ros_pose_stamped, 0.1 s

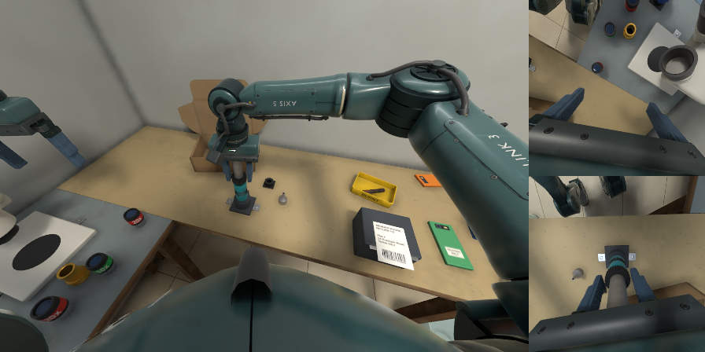R 450 49 135, -1 1 -100, 12 99 1, 47. L 408 431 243, 0 0 -100, 0 100 0, 110. Base. Head -3 46. Camera 110 -4 482, 70 -3 -72, -5 -100 0
right_pose: {position: {x: 0.4496, y: 0.0485, z: 0.1351}, orientation: {x: -0.058, y: -0.998, z: -0.003, w: 0.003}}
right_gripper: {position: 0.0470}
left_pose: {position: {x: 0.4080, y: 0.4306, z: 0.2432}, orientation: {x: 0.000, y: 1.000, z: 0.000, w: 0.000}}
left_gripper: {position: 0.1100}
base: {forward: 0.0000, left: 0.0000, turn_left: 0.000}
head: {pan: -0.049, tilt: 0.798}

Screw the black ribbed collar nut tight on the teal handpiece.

right_pose: {position: {x: 0.4496, y: 0.0486, z: 0.1341}, orientation: {x: 0.168, y: -0.986, z: -0.002, w: 0.003}}
left_pose: {position: {x: 0.4080, y: 0.4306, z: 0.2429}, orientation: {x: 0.000, y: 1.000, z: 0.000, w: 0.000}}
base: {forward: 0.0001, left: 0.0000, turn_left: 0.000}
